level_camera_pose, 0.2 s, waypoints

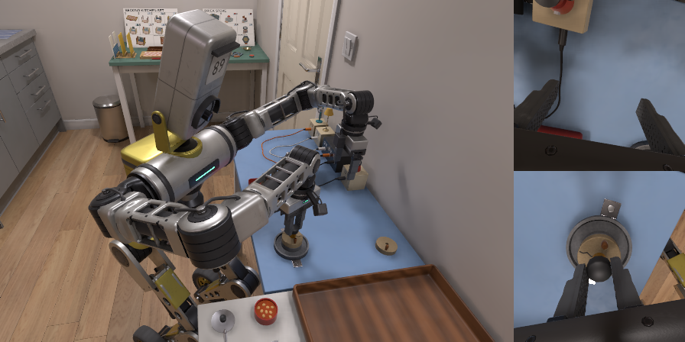R 115 585 568, 0 100 0, -77 0 -64, 27. L 284 529 774, 0 100 0, 19 0 -98, 90. Base. Camera 663, 2 58 81, 100 -3 0
R529646392500600500423500436027 L571632443500600500519500402090 B500500500

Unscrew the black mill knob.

R529646392499600500462500408021
